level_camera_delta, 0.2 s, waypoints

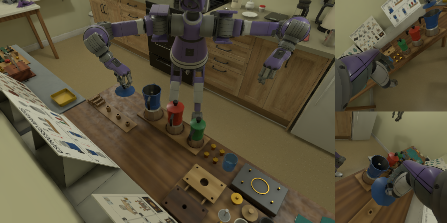R -212 587 799, -1 100 0, 93 1 -38, 16, tips 16 30 124, 23 60 125, 5 61 125, -10 43 55. L 440 527 758, 0 100 0, 71 0 70, 34, tips 15 -22 124, 24 -71 125, 6 -72 126, -10 -40 66. Base. Camera 832, 0 70 72, 100 0 0

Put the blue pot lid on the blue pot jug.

R529486506501456499485t502519494i498490496m500491496r500500500 L500500500500500500501t500501500i500500500r500500499 B500500500
